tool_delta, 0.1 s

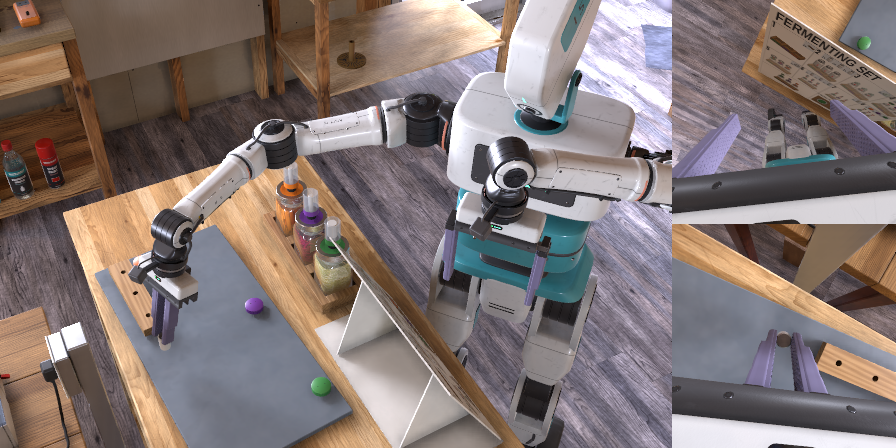R -362 1284 1025, -19 96 -19, -73 -1 68, 21. L 246 1000 901, 0 100 0, -91 0 41, 128. Base. Camera 1374, -1 69 72, 100 1 0

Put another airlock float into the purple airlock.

R462499468504499489480 L500500500500500500500
